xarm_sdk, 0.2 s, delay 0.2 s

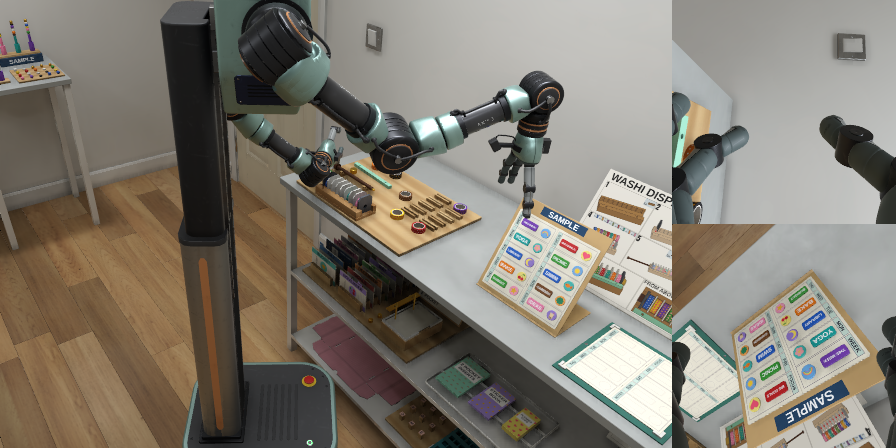R 594 -113 306, 0 0 -100, 0 100 0, 126, tips 0 -75 146, 12 74 147, -12 74 147. L 233 507 141, 34 94 -1, 0 1 100, 68, tips 0 33 145, 12 -71 147, -12 -32 147. Base. Camera 115 -1217 943, 6 84 -55, 100 -5 4
right.set_servo_cartesian([593.7, -113.0, 306.4, -179.9, -0.1, 180.0])
right.set_gripper_position(850)
right.move_thumb(0.0, -74.9, 145.6)
right.move_index(11.5, 73.6, 146.7)
right.move_middle(-11.5, 73.6, 146.7)
left.set_servo_cartesian([233.4, 506.9, 140.6, 90.4, 0.1, 160.2])
left.set_gripper_position(458)
left.move_thumb(0.0, 33.4, 145.0)
left.move_index(11.5, -70.8, 147.1)
left.move_middle(-11.5, -32.4, 147.0)
base.move(0.0, 0.0, 0.0)

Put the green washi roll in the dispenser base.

right.set_servo_cartesian([593.8, -113.1, 306.4, -180.0, -0.1, 180.0])
left.set_servo_cartesian([219.8, 519.5, 140.3, 85.8, -30.7, 142.4])
left.set_gripper_position(462)
left.move_thumb(0.0, 33.5, 145.0)
left.move_middle(-11.5, -32.5, 146.9)
base.move(0.1, 0.0, 0.0)
